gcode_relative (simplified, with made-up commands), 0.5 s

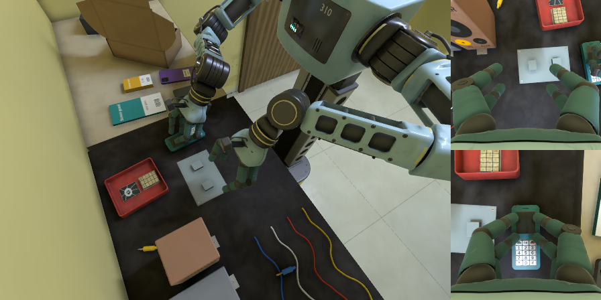R 544 28 40, 53 4 -85, 7 -100 0, 21, tips 19 -19 131, 19 19 131, -19 18 130, -19 -19 131. L 499 223 105, 54 -5 -84, -9 -100 1, 69, tips 19 43 129, 19 -43 129, -19 -43 129, -19 43 129. Base. Camera 622 404 597, -27 -42 -87, -88 48 4

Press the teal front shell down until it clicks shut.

T1 G91 G1 X-1.7 Y-0.5 Z10.0 A0.0 B0.0 C0.0 S61.7
T1 M100 (thumb) 0.0 -19.7 0.2
T1 M100 (index) 0.0 20.6 0.3
T1 M100 (middle) 0.0 19.8 -0.5
T1 M100 (ring) 0.0 -19.9 -0.2
T2 G91 G1 X-0.5 Y-0.1 Z0.3 A0.0 B0.0 C0.0 S69.4
